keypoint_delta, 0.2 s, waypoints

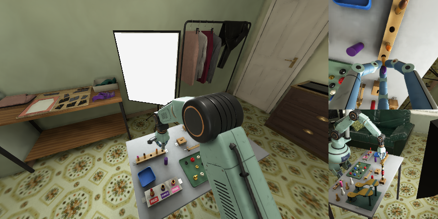R -13 629 445, 0 100 0, -15 0 99, 8, tips 0 -11 146, 11 7 146, -11 6 146. Base. Camera 709, 0 59 81, 100 0 0

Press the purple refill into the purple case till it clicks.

R500477481499500507501500491t500507497i489495494m510495495 B500500500
